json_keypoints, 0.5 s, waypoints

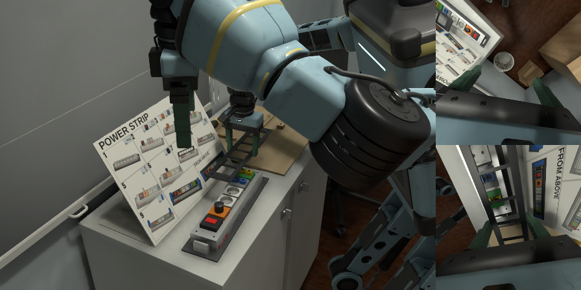R 392 -220 111, 0 0 -100, 89 -46 0, 71. L 509 263 459, 0 0 -100, 0 100 0, 110. Base. Camera 457 838 753, 1 -86 -51, -100 1 -2
{"right": {"points": [392.3, -220.3, 231.1, 351.8, -199.0, 111.2, 432.7, -240.7, 111.0]}, "left": {"points": [508.5, 263.5, 579.0, 508.8, 328.1, 458.8, 508.8, 198.1, 459.2]}, "base": [0.0, 0.0, 0.000]}

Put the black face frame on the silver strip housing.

{"right": {"points": [433.3, -74.5, 230.1, 396.8, -56.6, 110.1, 469.8, -92.0, 110.1]}, "left": {"points": [508.3, 263.6, 579.0, 508.6, 328.2, 458.8, 508.6, 198.2, 459.3]}, "base": [-0.1, 0.0, 0.000]}
